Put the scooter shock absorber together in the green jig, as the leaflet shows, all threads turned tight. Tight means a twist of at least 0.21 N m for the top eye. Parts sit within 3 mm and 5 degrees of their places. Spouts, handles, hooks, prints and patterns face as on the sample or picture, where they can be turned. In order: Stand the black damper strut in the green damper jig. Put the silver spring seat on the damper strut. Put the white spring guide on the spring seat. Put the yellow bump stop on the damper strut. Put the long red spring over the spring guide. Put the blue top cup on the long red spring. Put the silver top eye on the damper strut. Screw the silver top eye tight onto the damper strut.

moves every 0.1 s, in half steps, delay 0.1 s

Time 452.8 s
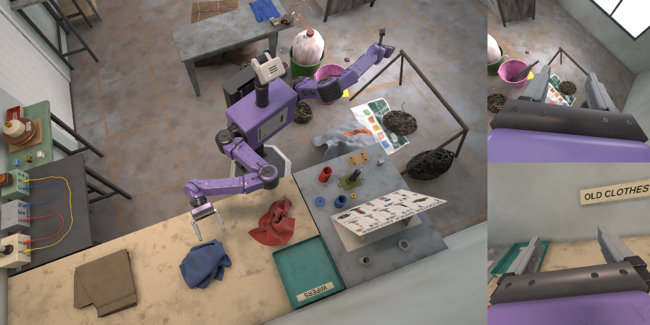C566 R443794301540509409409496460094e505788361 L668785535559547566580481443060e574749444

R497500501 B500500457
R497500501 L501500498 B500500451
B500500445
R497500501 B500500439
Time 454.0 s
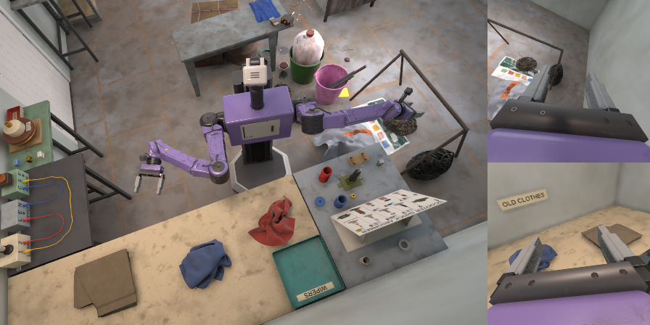C566 R364794352486509401401496513094e450788369 L679785433585546526538481410060e552749405

R500500502 L500500498 B500500409
R500500502 B500500408
B500500408
B501500409
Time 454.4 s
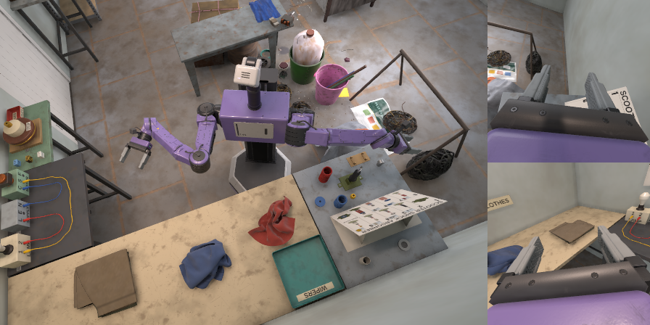C566 R339794389462509408408496538094e427788383 L664785387589546504514481403060e535750392

B501500411
B500500413
B500500416
B500500419
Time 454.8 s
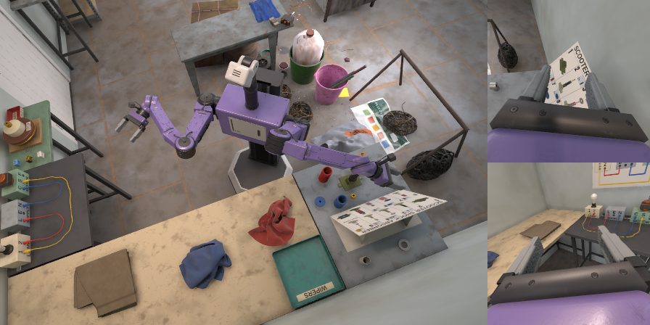C566 R325795429440510420420496560094e409788402 L640785347587546482490481402060e515750384

B500500423
L501500502 B500500428
B501500433
R501498499 B501500438
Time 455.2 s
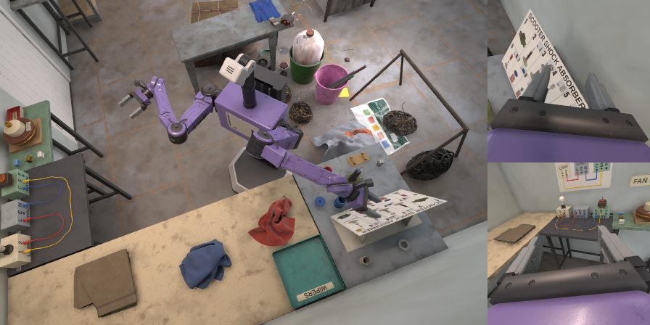C566 R321794466425509435434497575094e397788422 L611785319581546464469481407060e497750381

B500500443
R500500497 B500500449
B500500456
L503500502 B500500463
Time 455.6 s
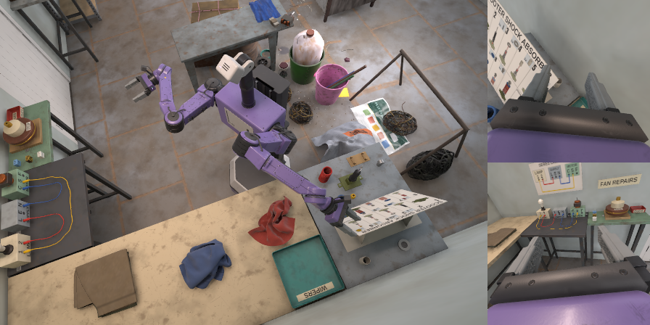C566 R323794492416509447447497585094e392788439 L587785303574546452455481413060e483749382

B500500471
R501498498 B500500478
B500500485
R501498496 L503502499
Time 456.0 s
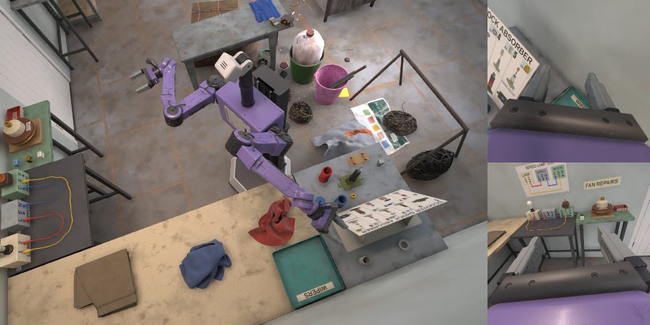C566 R326794505412510454453497588094e390788447 L574785296570546446448481416060e476749383

B506500504
R499500497 L503500499 B518501521
L501500498 B533502540
R493504488 L497504493 B546503555
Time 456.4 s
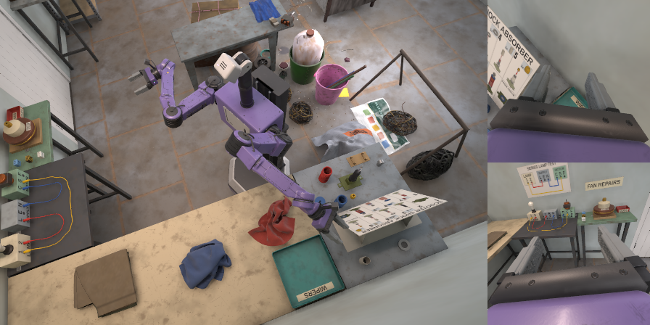C566 R322794498413509451451497587094e388788445 L578784297572546448451481415060e475749381

R493502485 L497506490 B554503562
B557503565
L503500500 B553503562
B544502553
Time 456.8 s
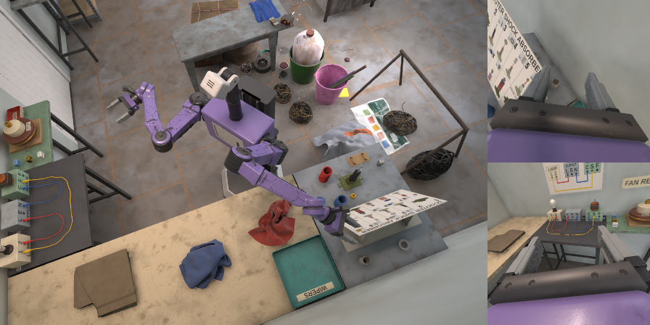C566 R303795450423510437436496577094e380788412 L590785297580546462466482408060e476749365

B530501537
R502498509 L503498506 B515501517
R503498513 L501496507 B504501505
R502498514 L498496507 B500501502
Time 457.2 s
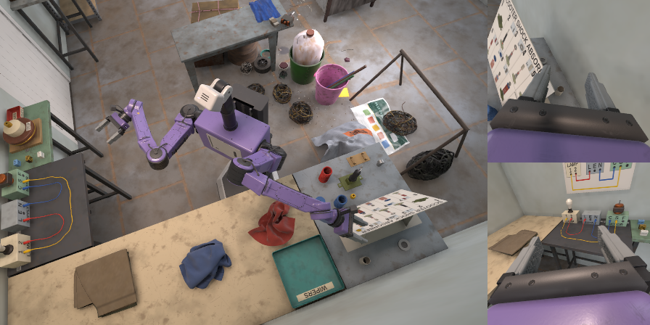C566 R298794425429510430430496571094e377788390 L597785298583546469475482405060e478749354

B501501504
L499502496 B503501506
B504501507
B505501507
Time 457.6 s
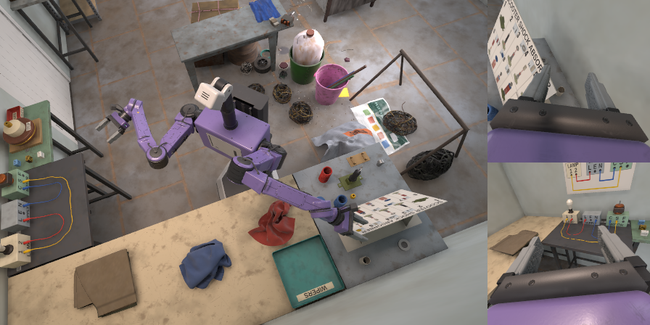C566 R298794424430509430429496571094e376788390 L598785300583546470476481405060e477749354

B506501508
B507501508
B508501509
B509501509
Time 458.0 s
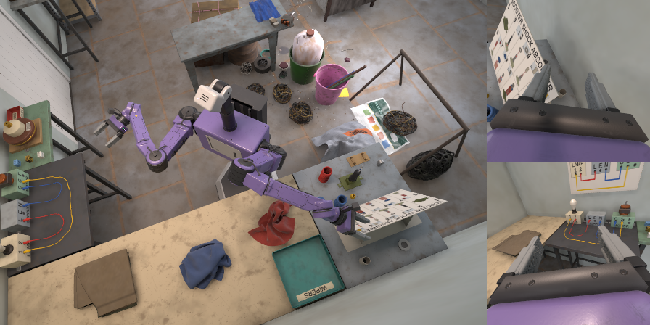C566 R297794418431509428427497569094e376788385 L600785301584546472478481404060e478749352

B509501510
B510501510
B510501511
B511501512
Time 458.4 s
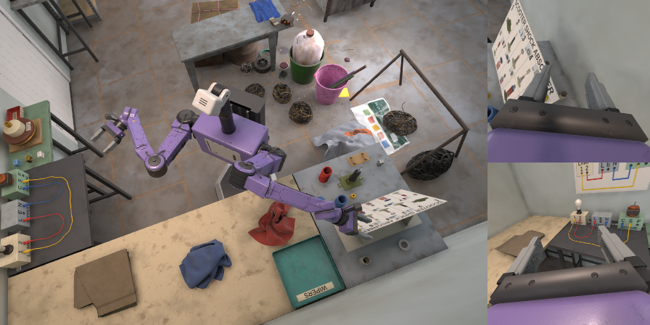C566 R296794409434509426425496566094e376788379 L603785302585546474481481404060e479749349

B511501512
B511501512
B511501512
B511501513
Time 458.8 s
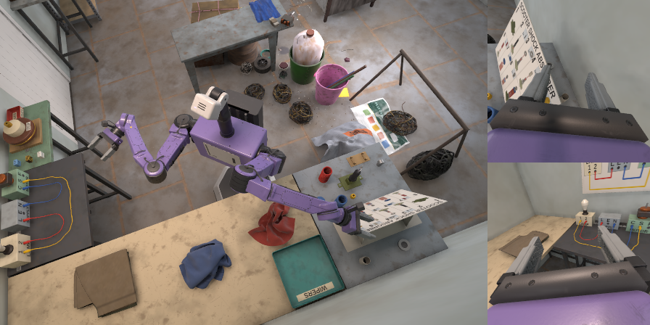C566 R295794399436509424423496564094e376788372 L605785302586546477484481403060e480749345

B512501514
B512501513
B512501512
B511501512
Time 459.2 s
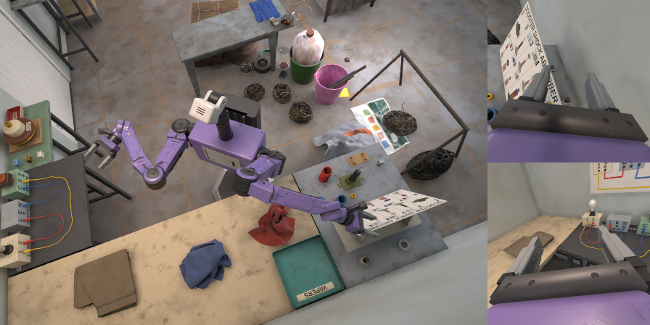C566 R294794388440509421420496560094e376788364 L608785304587546481489481402060e482749342

B510501512
B510501511
B510501510
B509501510
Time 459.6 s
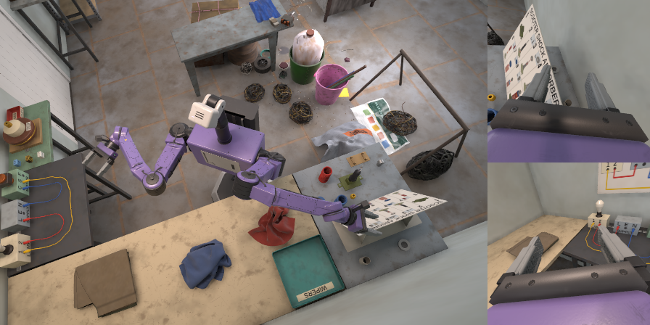C566 R294794378442509419418496558094e377788357 L611785306587546484492481402060e483749338

B508501509
B508501509
R501500502 B507501509
B506500507
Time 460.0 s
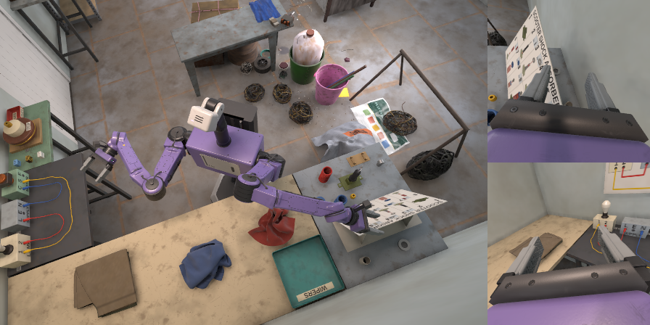C566 R294794370445509417417496555094e378788351 L613785306588546486495481402060e484749336

B505500506
B504500506
B503500506
B502500504
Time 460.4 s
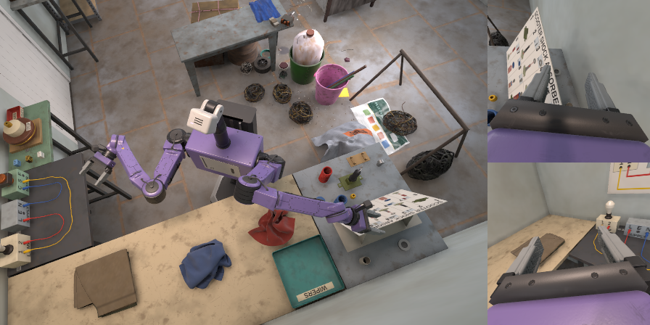C566 R294794366446509417416496554094e378788348 L613785306588546488496481402060e484749334

B502500503
hold
hold
hold
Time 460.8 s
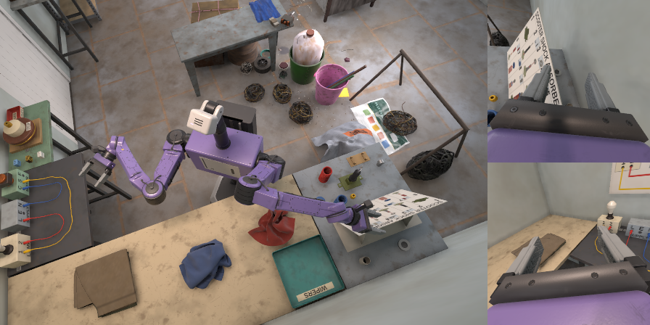C566 R294794364446509416416496554094e378788347 L614785307588546488497481402060e485749333

hold
B500500500
hold
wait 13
B498500503
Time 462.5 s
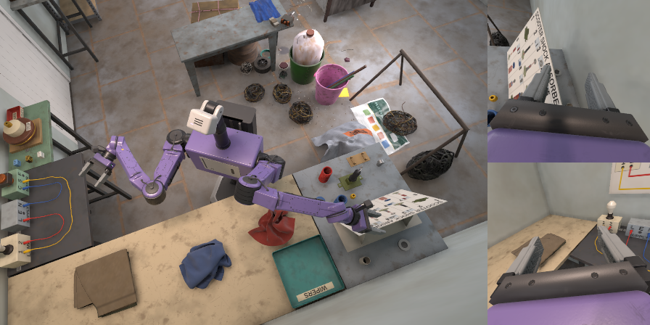C566 R294794364446509416416496554094e378788347 L614785307588546488497481402060e485749333

B490500513
B481500527
L504500507 B477499535
R505494506 B484499529
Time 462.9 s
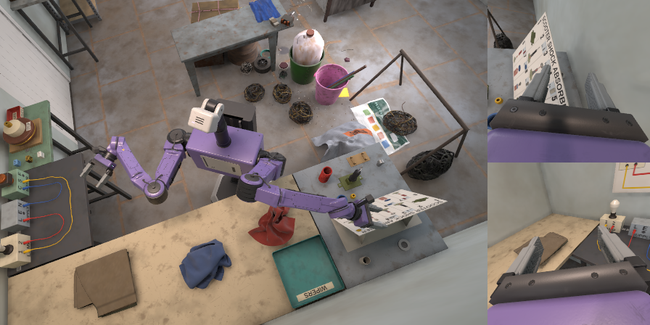C566 R296795363449510415414497551094e380788348 L618785316588546491500482402060e487749337

B493500508
R496504491 L495500489 B496500482
B494500459
R492504506 L491494495 B491500443
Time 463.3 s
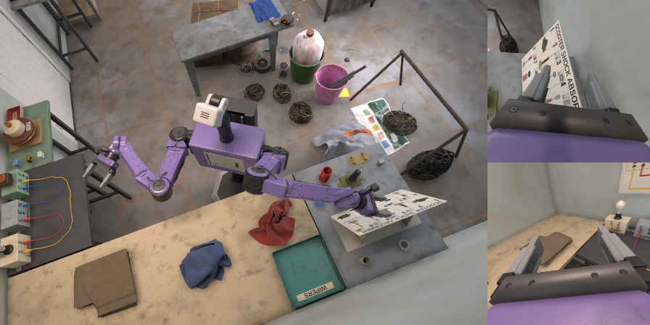C566 R299794364450510414414496550094e385788350 L621786321588547492500482402060e492749343

L497494508 B489500434
B487501429
R503500501 B486501429
B488500435
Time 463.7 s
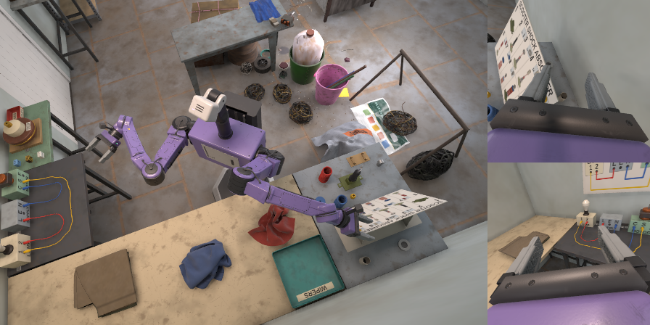C566 R293794402434509425425497566094e374788369 L600785298585546475482481403060e478749342

B491500447
R500498500 B494500460
R500498497 L503502500 B496500477
R500498494 B501500495
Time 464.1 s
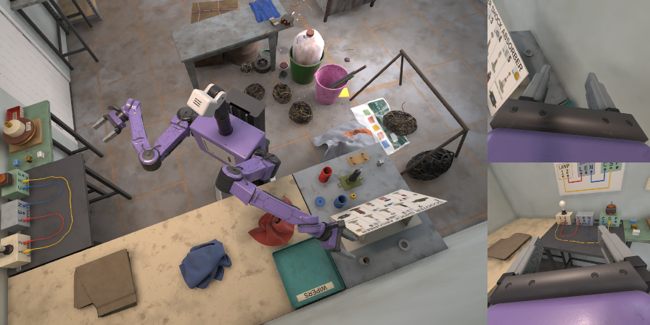C566 R293795429425509435434497575094e368788387 L583785283581546464469481407060e467750345

R502500493 L504502501 B508500512
B516500526
L503502497 B524501538
R498500491 B531501549
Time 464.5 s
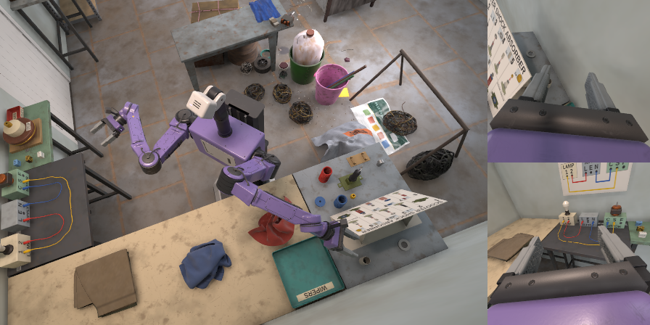C566 R291794418428509431431497572094e368788383 L588785286582546467473481406060e468749343

R499500493 B537502559
L502502499 B542502567
R502500496 B546503575
L503502501 B549503579
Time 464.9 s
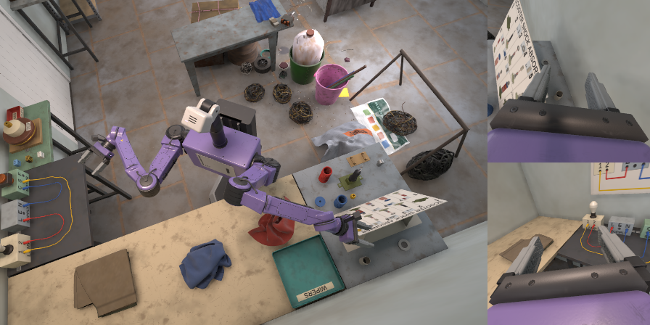C566 R288794374441509420419497559094e370788355 L603785296587546482490481402060e475749332

B549503583
B549503581
B547503579
B544503574
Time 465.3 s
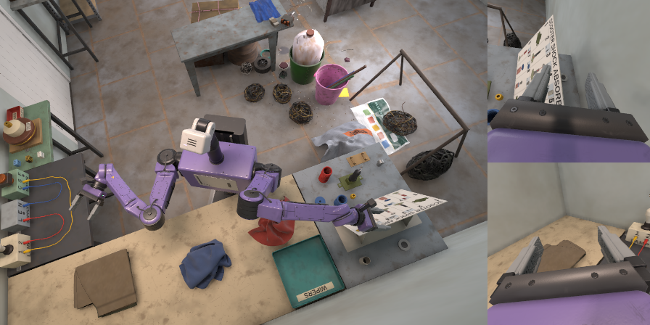C566 R295795317460510409408496540094e380788319 L620785313589546502512481403060e487749320

B539503567
B534502557
L500500502 B527502544
R497498507 B520501531
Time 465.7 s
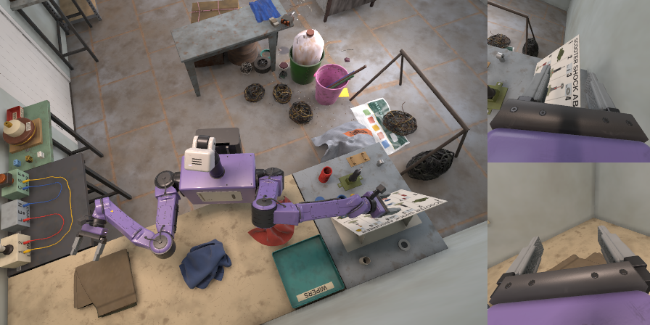C566 R311794275477510403403496522094e395788290 L631785330587546518530481406060e499748312

L498498500 B512501519
B505501504
R497500506 L496496500 B500501487
B499501466
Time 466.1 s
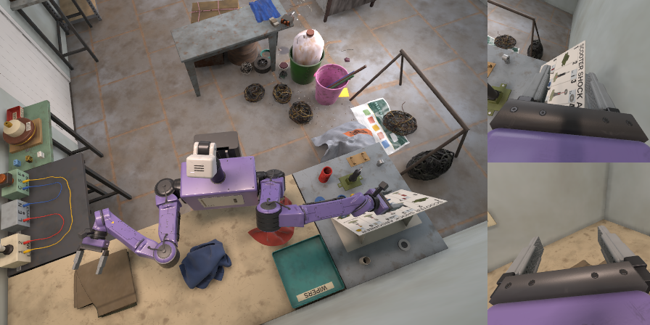C566 R315794266481510402402496519094e400788281 L633785332586546522533481408060e503749309

L496498498 B499501450
R494502501 L497498494 B500501443
L497500494 B500501448
B500501462
